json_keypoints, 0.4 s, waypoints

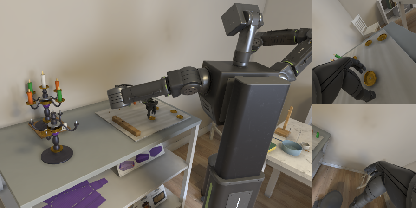R 483 -301 1184, 0 0 -100, 100 0 0, 81, tips 13 -10 103, 18 89 104, 3 90 105, -11 90 102, -24 88 86. L 466 249 867, -1 0 -100, -78 62 0, 56, tips 13 -5 104, 20 -74 106, 6 -73 105, -8 -34 56, -18 -33 50. Base. Camera -803 594 1543, 87 -25 -42, -24 -97 9
{"right": {"points": [483.1, -300.6, 1303.9, 432.5, -300.7, 1184.0, 533.1, -300.7, 1183.9], "thumb": [12.5, -10.4, 103.3], "index": [17.7, 89.0, 104.3], "middle": [3.3, 89.6, 105.3], "ring": [-10.5, 89.9, 102.2], "little": [-23.7, 87.8, 85.8]}, "left": {"points": [466.4, 249.9, 987.3, 435.9, 273.2, 867.4, 495.5, 225.6, 867.2], "thumb": [12.6, -4.7, 104.3], "index": [19.8, -73.8, 105.6], "middle": [5.5, -73.4, 105.3], "ring": [-8.0, -33.6, 55.7], "little": [-18.0, -33.1, 50.1]}, "base": [0.0, 0.0, 0.000]}

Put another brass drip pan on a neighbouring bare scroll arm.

{"right": {"points": [483.1, -300.5, 1303.8, 432.6, -300.4, 1183.9, 533.2, -300.4, 1183.7]}, "left": {"points": [479.7, 238.2, 978.9, 450.2, 262.5, 858.9, 509.2, 213.9, 858.9], "thumb": [12.7, -4.4, 104.3], "index": [19.6, -73.6, 105.6], "middle": [5.5, -73.6, 105.3], "ring": [-8.0, -33.6, 55.8], "little": [-17.9, -33.1, 50.1]}, "base": [-0.1, 0.1, 0.000]}
